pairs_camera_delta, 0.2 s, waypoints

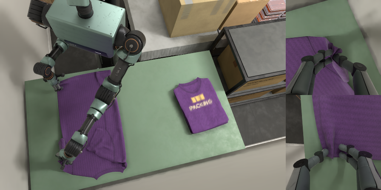R -558 -66 1407, 3 33 94, 34 89 -32, 26, tips 0 -21 143, 12 21 146, -12 22 145. L -453 370 1205, -49 47 74, -84 -47 -26, 1, tips 0 9 144, 12 -10 146, -12 -9 146. Base. Camera 1364, 8 -33 -94

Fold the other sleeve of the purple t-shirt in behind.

R: position x=+1 y=+2 z=+1 rotation rx=-0.3 ry=+0.3 rz=-0.3 grip=-4 thumb thumb_x=+0 thumb_y=+2 thumb_z=+0 index index_x=+0 index_y=-1 index_z=+0 middle middle_x=+0 middle_y=-3 middle_z=+0 | L: position x=+0 y=+0 z=+0 grip=-1 thumb thumb_x=+0 thumb_y=-2 thumb_z=-1 index index_x=+0 index_y=+2 index_z=-1 middle middle_x=+0 middle_y=+2 middle_z=-1 | base forward=+0 left=+0 turn_left=+0.0
